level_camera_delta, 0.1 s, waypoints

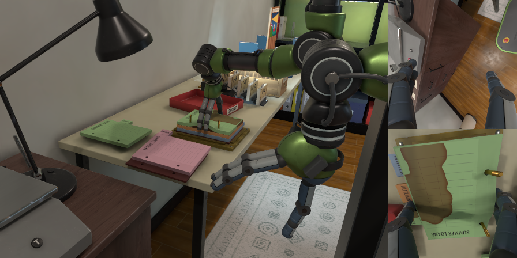R 79 431 1110, 0 100 0, -44 0 -90, 126, tips 0 -79 143, 12 79 143, -12 79 143. L 109 317 448, -59 81 6, 81 59 -6, 126, tips 0 75 145, 12 -74 147, -12 -74 147. Base. Camera 1286, 1 39 92, 100 -3 0

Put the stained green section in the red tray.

R501494502492500504500t500504502i500495502m500495502 L500500500499500501500 B500499500
